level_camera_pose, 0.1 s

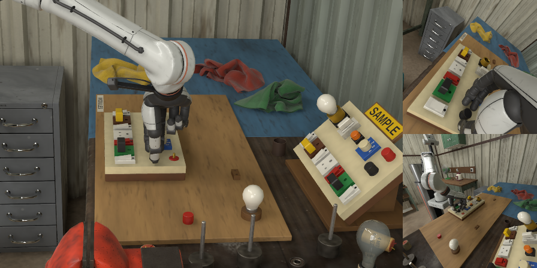R -69 678 1404, 0 100 0, -6 0 100, 30, tips 21 41 177, 34 92 178, 9 92 178, -14 57 94, -31 55 84. Base. Camera 755, 2 41 91, 100 -6 0
R483670601500600500494500600030t500500500i500500500m500500500r500500500l500500500 B500500500

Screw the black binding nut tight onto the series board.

R483670601500600500494500600020t500506500i500494500m500496501l500499499
